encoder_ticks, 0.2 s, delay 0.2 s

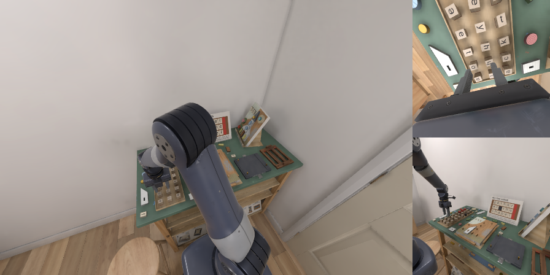R joints -29 35 96 0 49 29, 426 205 71, 0 -1 -100, 1 -100 1, 45. Torso joints 517. Base. Camera 20 125 702, 71 -27 -65, -35 -94 0
1714,2447,3140,2044,2606,2380,45,517,0,0,2048

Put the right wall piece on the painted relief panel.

1619,2538,3015,2050,2638,2472,45,517,0,0,2048
